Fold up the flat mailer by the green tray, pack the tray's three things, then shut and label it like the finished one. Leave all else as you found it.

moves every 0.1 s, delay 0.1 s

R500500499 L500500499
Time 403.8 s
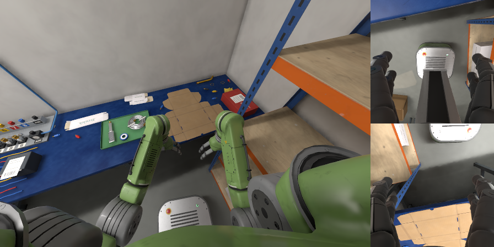C554 R541648313500600500401500483126t518426647i518574647m482574647r482426647e550614241 L476657316500600500599500516126t518574647i518426647m482426647r482574647e454615245 E490554

B503501500
B511504500
B522508500
B532511500
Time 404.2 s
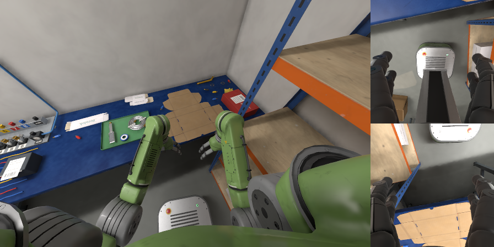C553 R540648313500600500401500483126t518426647i518574647m482574647r482426647e549614242 L476657317500600500599500516126t518574647i518426647m482426647r482574647e454615246 E490554

B541514500
B549517500
B554519500
B555520500
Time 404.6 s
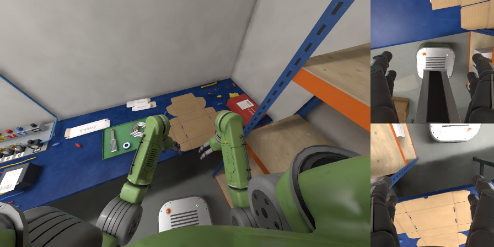C554 R540649313500600500401500483126t518426647i518574647m482574647r482426647e551614239 L476657316500600500599500516126t518574647i518426647m482426647r482574647e456615243 E490554

B555520500
B553519500
B550517500
B543515500
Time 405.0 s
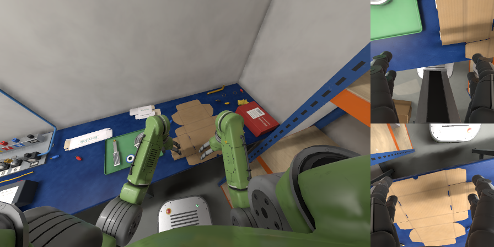C554 R541649312500600500401500484126t518426647i518574647m482574647r482426647e550614241 L476658316500600500599500516126t518574647i518426647m482426647r482574647e455615244 E491554

R501499498 B535512500
B526509500
B516505500
hold
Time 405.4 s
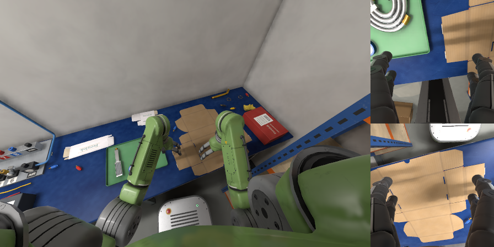C554 R541649311500600500401500484126t518426647i518574647m482574647r482426647e551613239 L477658315500600500599500516126t518574647i518426647m482426647r482574647e455615243 E491554

hold
hold
hold
hold
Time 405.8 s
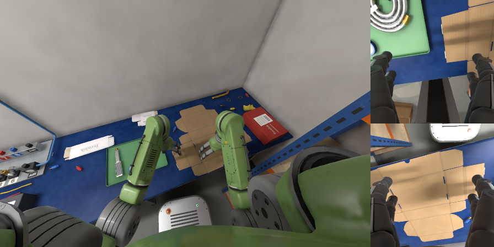C554 R540648313500600500401500483126t518426647i518574647m482574647r482426647e549614242 L476657316500600500599500516126t518574647i518426647m482426647r482574647e454615246 E490554

hold
hold
hold
hold
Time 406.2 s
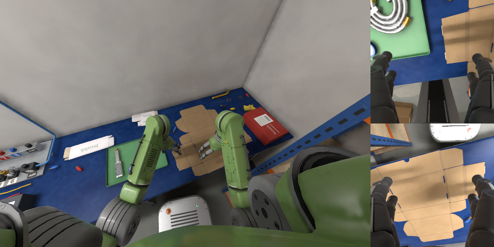C554 R541649312500600500401500484126t518426647i518574647m482574647r482426647e550613241 L476658316500600500599500516126t518574647i518426647m482426647r482574647e455615245 E491554

hold
R500503499e500503500 L500503499e500503500
R500510500e500511500 L500510500e500511500
R499517500e500518500 L500517500e500518500
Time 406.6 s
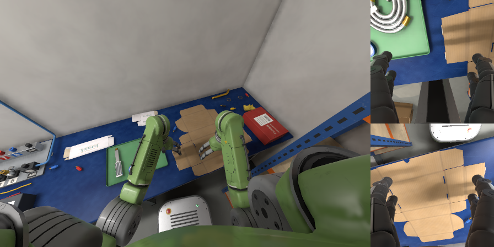C554 R541649313500600500401500483126t518426647i518574647m482574647r482426647e550614242 L476658316500600500599500516126t518574647i518426647m482426647r482574647e454615245 E490554

R499518500e500519500 L500519499e500519500
R500514499e500515500 L500515499e500515500
R500507499 L500507499e500508500
hold
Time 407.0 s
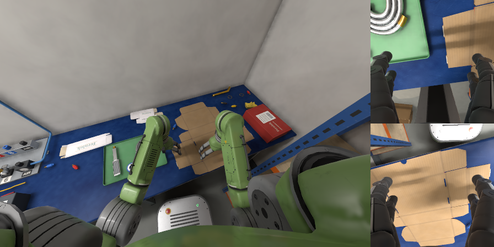C554 R540648313500600500401500484126t518426647i518574647m482574647r482426647e550613242 L476657316500600500599500516126t518574647i518426647m482426647r482574647e454615245 E490554

hold
hold
R500500499
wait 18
R497506511499499500500t500502500i500498500m500498500r500502500 L511503497503486501500t500498500i500502500m500502500r500498500
R494513522499498501500t500508500i500492500m500492500r500508500 L522506496505472501500t500492500i500508500m500508500r500492500
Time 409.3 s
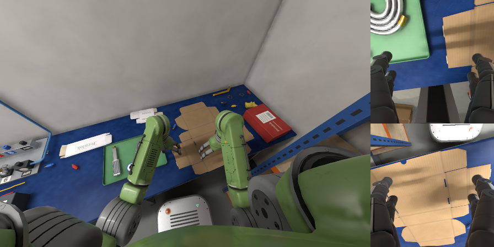C554 R540648313500600500401500483126t518426647i518574647m482574647r482426647e550614242 L476657316500600500599500516126t518574647i518426647m482426647r482574647e454615245 E490554

R493516527499498501500t500512500i500488500m500488500r500512500 L524507496504466500500t500488500i500512500m500512500r500488500
R493516528499498501500t500511500i500489500m500489500r500511500 L521506497503466499500t500489500i500511500m500511500r500489500
R494516528499498501500t500508499i500489499m500489499r500511499e496505528 L519505497503466498500t500492500i500511500m500511500r500489500
R497516527499498501500t500506500i500489500m500489500r500511500e497502526 L517505496503466498500t500494500i500511500m500511500r500489500e502507502
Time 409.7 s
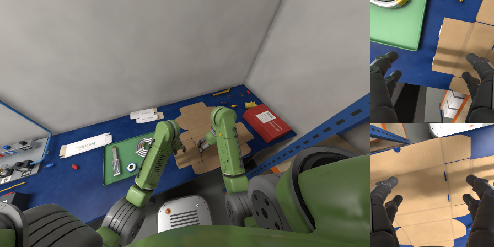C554 R537656325499600497402499480106t518439647i518561647m482561647r482439647e548618256 L487660315498600506577498564107t518561647i518439647m482439647r482561647e456622245 E490554

R505515525499498502500t500505500i500489500m500489500r500511500 L517504496502465498500t500495500i500511500m500511500r500489500
R513513523499498502500t500506500i500488500m500488500r500512500e500499521 L517504496502466498500t500495500i500511500m500511500r500489500
R521511517499497501500t500507500i500489496m500489496r500511496 L516505497501466497500t500493500i500511497m500511497r500489497
R527508512499497501500t500508500i500489492m500489492r500511492 L516504497501466497500t500492500i500511493m500511493r500489493
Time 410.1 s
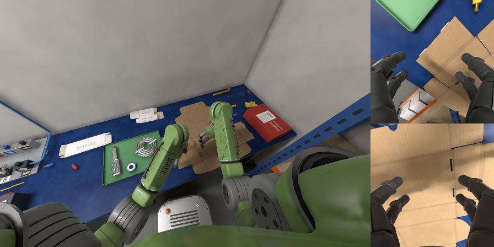C554 R541662336497600493403496477085t518446647i518547647m482547647r482453647e548617266 L494662313497600508535494594087t518554647i518452647m482452647r482548647e459625246 E491554

R530506507499498501500t500509500i500488485m500488485r500512485 L516504497501466498500t500491500i500512487m500512487r500488487
R531504503499499501500t500509496i500488487m500488487r500512487 L515504496501466498500t500491497i500512487m500512487r500488487
R532504502499498501500t500509493i500491492m500491492r500509492 L514504496502466497500t500491493i500510490m500510490r500490490e505504502
R532503502t500509489i500496497m500496497r500504497 L513503497502466497500t500492490i500503495m500503495r500497495e505501502
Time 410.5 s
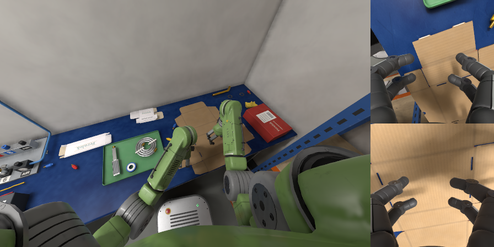C554 R552665338495599491404493474061t518456646i518533634m482533634r482467634e550616268 L500664312496600508490492599063t518545646i518466635m482466635r482534635e461627248 E490554

R532503502499498500500t500512487i500498499m500498499r500502499 L513503498501466497500t500490487i500503498m500503498r500497498
R532503502499498500500t500510492i500498499m500498499r500502499 L512504498500466497500t500489490
R532503502499498500500t500506501i500490497m500490497r500510497 L512503498500466497500t500490499i500509498m500509498r500491498e506502504
R532503502499498500500t500494505i500499500m500499500r500501500 L512503497500466497500t500505505i500501500m500501500r500499500
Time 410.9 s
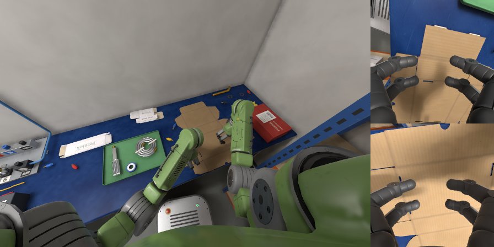C554 R568667340494599489405491471041t518471632i518528630m482528630r482472630e554615273 L507666312496600507436492577042t518530632i518472630m482472630r482528630e464629251 E490554

R532502501499498500500t500498499 L511503496500466497500t500503501
R531503501499498500500t500501495 L509503497500466496500t500500495e504503503
R531503501499498500500t500505495i500503501m500503501r500497501 L508503496500466496500
R531503500498498500500i500494498m500494498r500506498 L508505494499466495500t500497497
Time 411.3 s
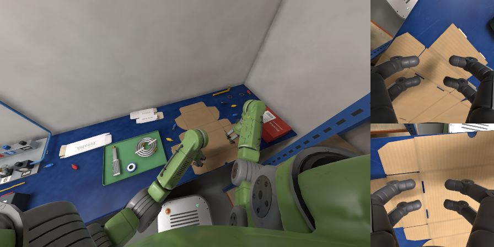C554 R581669341493599487406489469042t518469633i518527630m482527630r482473630e558614277 L511668311497600506409495541043t518532634i518473630m482473630r482527630e465631252 E490554

R531504498498498500500t500509496i500484493m500484493r500516493 L508506491499467493500t500494498i500510496m500510496r500490496
R531505496499498500500t500501499i500501500m500501500r500499500 L507508488499467491500t500499500i500499500m500499500r500501500
R530506493499498501500t500499500 L505509486498467490500i500498501m500498501r500502501
R527506491499498501500 L504509485498470490500
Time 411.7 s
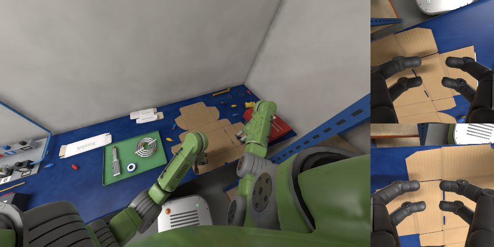C554 R595671340493598484407487466026t518476629i518518627m482518627r482482627e564613281 L515671307505600504400505491033t518526630i518477628m482477628r482523628e464636250 E490554

R516503493t500498501 L502506490499481493500
R505500497
L499500499500499500500
L499499499
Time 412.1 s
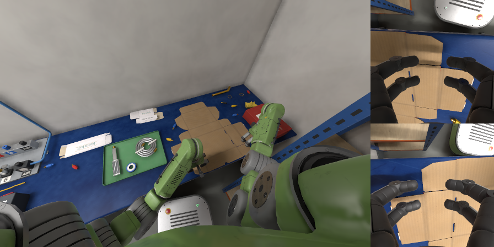C554 R603673338492598482407486465040t518472631i518527630m482527630r482473630e568613283 L516674304513599505408514463040t518528631i518472631m482472631r482528631e461640246 E490554

hold
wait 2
R499498498
R498498498 L498500498
hold
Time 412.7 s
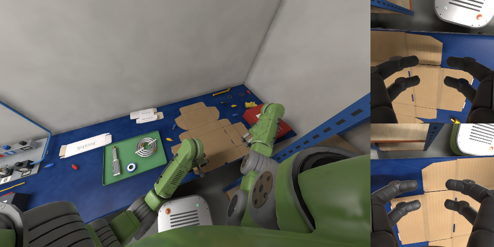C554 R602673338492598482407486465040t518472631i518527630m482527630r482473630e568613282 L516673303513599505408514463040t518528631i518472631m482472631r482528631e461640246 E490554

R499498499 L499499499
hold
hold
R500518496e500505499 L502519496e500500499
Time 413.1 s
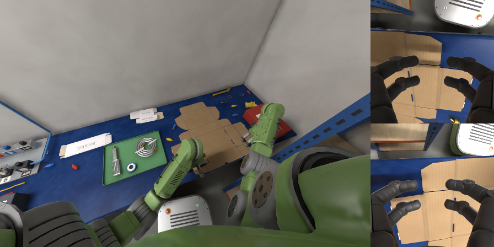C554 R602673338492598482407486465040t518472631i518527630m482527630r482473630e568613282 L516673303513599505408514463040t518528631i518472631m482472631r482528631e461640246 E490554

R500535493e500504498 L505535493e494507492
R499529494e499513498 L504528494e496505494
R499512498 L502512498
R499505499 L500506499
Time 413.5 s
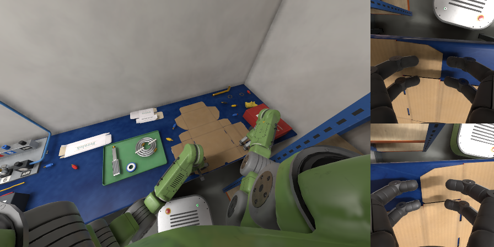C554 R602683336492598482407486465040t518472631i518527630m482527630r482473630e567616281 L518683302512599505408513463040t518528631i518472631m482472631r482528631e459641244 E490554

R499504498 L499506499
hold
R499500499
Rr500499501
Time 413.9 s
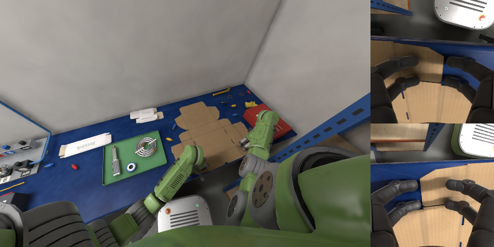C554 R602684336492598483407486465040t518472631i518527630m482527630r482473630e567617281 L518685302513599505408514463040t518528630i518472631m482472631r482528630e459641244 E490554

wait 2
R497500498499500500500 L501500500
R496500498r500498501 L503500501
R495500497 L504500501t500500501r500501501
R495500497 L504500501
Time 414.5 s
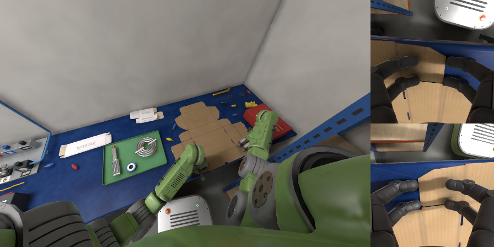C554 R602684336492598482407486465040t518472631i518527630m482527630r482472630e567617281 L519685302512599505408513463040t518528630i518472631m482472631r482528630e460641244 E490554

R496500497
R497500498r500500501 L501500500
R498496499 L501496500
R498492499r500502501 L501491500
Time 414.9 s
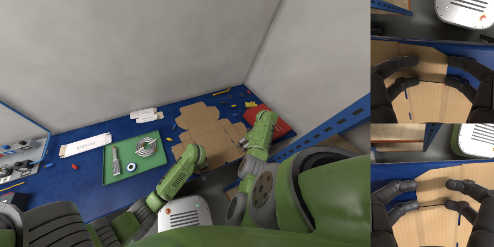C554 R601683335492598482407486465040t518472631i518527630m482527630r482469631e566617280 L520684303512599505408513463041t518529631i518472631m482472631r482529631e461641245 E491554

R497487498r500503500 L501487500r500499500
R496484497r500505500 L502484500t500498499
R493482496r500506499 L505482501t500497499r500499499
R491481496 L508480502
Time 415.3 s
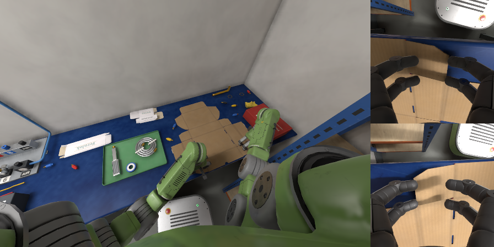C554 R600678335492598482407486465040t518472631i518527630m482527630r482467633e565615280 L521679303513599505408514463042t518530632i518472631m482472631r482529631e462640246 E490554

R488482495r500508497 L511480504t500496498r500498499
R486484493r500509497 L513482505t500498499i500506498m500506498r500493498
R483486492r500511496 L516484506
R481489492 L517487506
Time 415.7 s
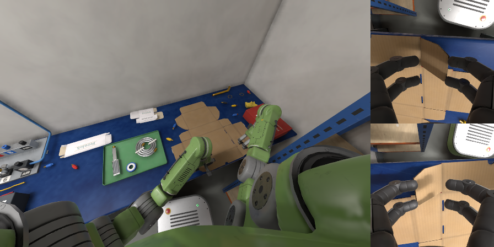C554 R595669333493598483407487465040t518472631i518527630m482527630r482469630e562611276 L526670305512599505408513463038t518530630i518476629m482476629r482528630e468636252 E490554

R480492491r500510498 L519490507
R479495491r500507500 L520493508t500497499r500494499
R478498491r500504502 L520497508t500498500i500499500m500499500r500496500
R478499491r500500503e491506488 L521499508t500500501i500498501m500498501r500499501e508497506
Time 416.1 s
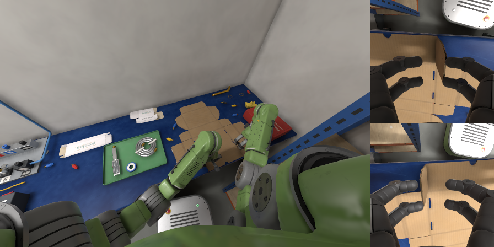C554 R586666330493598483407487465040t518472631i518527630m482527630r482479627e558610271 L535666309512599505408513463031t518525628i518478629m482478629r482523628e475633257 E490554

R478502491r500497504 L521502507i500497501m500497501r500502502
R478505491r500495503 L520506507500500499500
R483514492500500506500r500494503 L515514505502500495500i500498501m500498501r500503502
R488522494500501511500r500493503 L509523503504500491500i500498501m500498501
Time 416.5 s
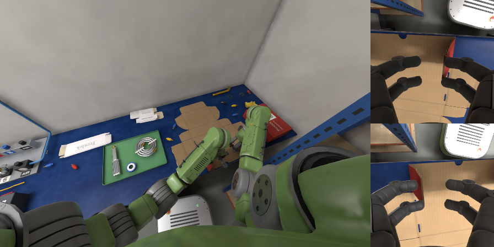C554 R577668326489598483408484465040t518472631i518527630m482527630r482477630e555613266 L543668312515599506408516463034t518525629i518475630m482475630r482523628e480631260 E490554

R491523496500501512500r500494502 L506525502504500489500t500503502i500497501m500497501r500505503
R493520496501501510500r500495501 L506520502504500490500t500502501r500504502
R496518497501501507500e502506500 L503517500503500493500r500504501e493505494
R497515497501500504500 L501514499502500496500
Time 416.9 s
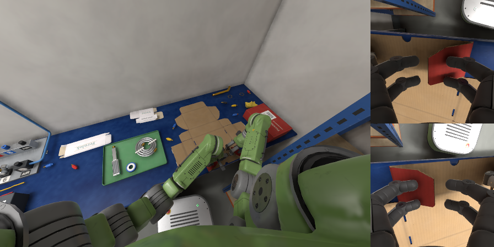C554 R574677325476595483410471466040t518472631i518527630m482527630r482471631e556617266 L546677313526596510411528464039t518528631i518473631m482473631r482527631e475636256 E490554

R498511498 L501511499
R499509499500500500500 L500509499
Rr500499500 L499505499
R499500499 L499500499
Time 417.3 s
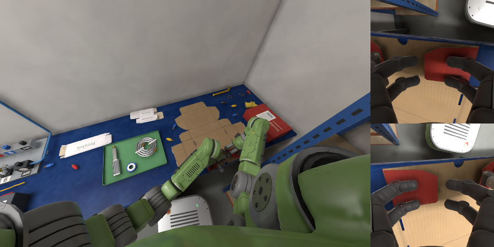C554 R574682325473595484411469466040t518472631i518527630m482527630r482472630e556620266 L547682313528595512412530465039t518528630i518472631m482472631r482528630e473638255 E490554

R499492499500500498500r500499501 L499492499499500501500
R500483499500500496500 L499483499498500503500
R505477501499500494500 L494477497498500505500
R510476503499499493500 L489476495498500506500
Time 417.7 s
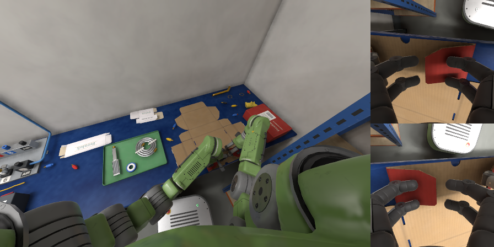C554 R574677325477596484410473466040t518472631i518527630m482527630r482470631e555618265 L546677313525596510411527464039t518528631i518472631m482472631r482530631e475637256 E490554

R507484503r500501500 L491484496r500499500
Rr500502499
R500499500500500499500
Lr500499500
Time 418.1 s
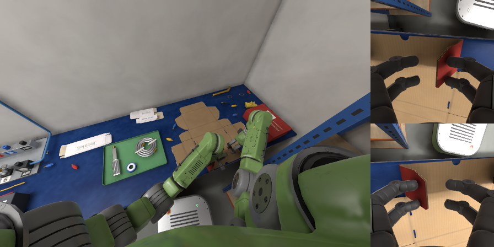C554 R577672326483597483409477466040t518472631i518527630m482527630r482471631e556615267 L543672312521597508410523464040t518528631i518472631m482472631r482529631e476635257 E490554

hold
R501498501 L496498499
R512492513500500497500 L480492500499500503500
R521488528501500495500 L463487505498500505500
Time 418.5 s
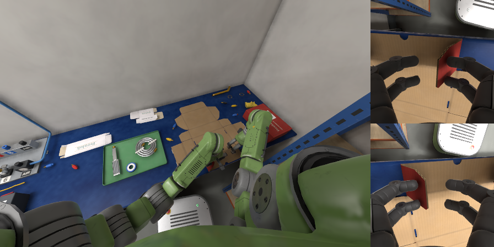C554 R579671329484597483408479466040t518472631i518527630m482527630r482472630e557614270 L539671312519598508409521464040t518528631i518472631m482472631r482528631e475635257 E490554

R514492540506499496500 L461492519498500505500
R502500547509499498500 L464500532498500504500
R499504549509500500500 L464504536499500503500
R502504549507500501500 L462504535500500502500
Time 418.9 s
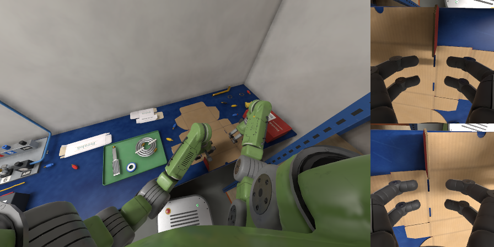C554 R583670348487599491408485463040t518472631i518527630m482527630r482472630e562615283 L523670324514599505408515463040t518528631i518472631m482472631r482528631e471633262 E490554

R505503549 L460504531
R507503550 L459504529
R503505550 L461506531
R498507549 L465507535
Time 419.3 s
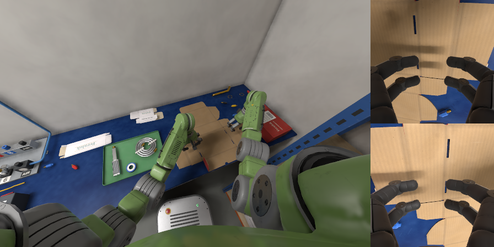C554 R586672370486599493408485463040t518472631i518527630m482527630r482472630e567611302 L506672338514599505408514463040t518528631i518472631m482472631r482528631e466632268 E490554

R492508547 L471509538
R487509544 L477509539
R490506527 L487506525
R495501509
